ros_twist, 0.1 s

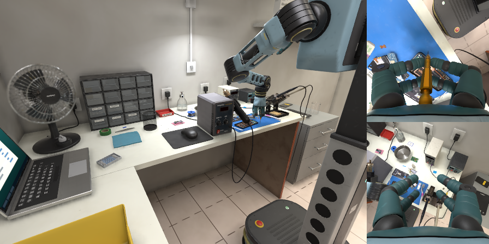R 470 -222 1168, 58 27 -77, 42 -91 0, 35, tips 19 -26 131, 19 26 131, -19 26 131, -19 -26 131. L 379 -21 794, -1 0 -100, -78 63 1, 5, tips 19 10 108, 19 -11 109, -19 -6 107, -19 6 108. Base. Camera -353 844 1214, 82 -41 -39, -46 -89 -2

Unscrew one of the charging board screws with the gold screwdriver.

right_twist: {linear: {x: 0.000, y: 0.000, z: 0.000}, angular: {x: 0.00, y: 0.00, z: 0.00}}
right_gripper: {position: 0.034}
right_thumb: {thumb_x: 0.000, thumb_y: 0.000, thumb_z: 0.000}
right_index: {index_x: 0.000, index_y: 0.000, index_z: 0.000}
right_middle: {middle_x: 0.000, middle_y: 0.000, middle_z: 0.000}
right_ring: {ring_x: 0.000, ring_y: 0.000, ring_z: 0.000}
left_twist: {linear: {x: 0.060, y: -0.015, z: -0.013}, angular: {x: -0.02, y: -0.03, z: -0.29}}
left_gripper: {position: 0.000}
left_thumb: {thumb_x: 0.000, thumb_y: 0.000, thumb_z: 0.000}
left_index: {index_x: 0.000, index_y: 0.000, index_z: 0.000}
left_middle: {middle_x: 0.000, middle_y: 0.000, middle_z: 0.000}
left_ring: {ring_x: 0.000, ring_y: 0.000, ring_z: 0.000}
cmd_vel: {linear: {x: 0.000, y: 0.000}, angular: {z: 0.00}}
